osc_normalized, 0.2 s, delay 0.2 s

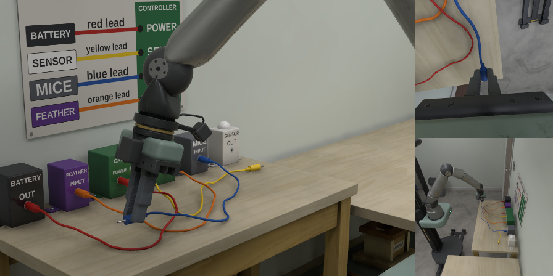R 494 240 76, 5 29 -96, -99 13 -1, 12. Base. Camera -251 847 419, 68 -70 -23, -72 -70 0

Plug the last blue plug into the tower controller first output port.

[0.227, -0.296, 0.002, -0.002, -0.002, -0.418, 1.00, 0.000, 0.000, 0.000]
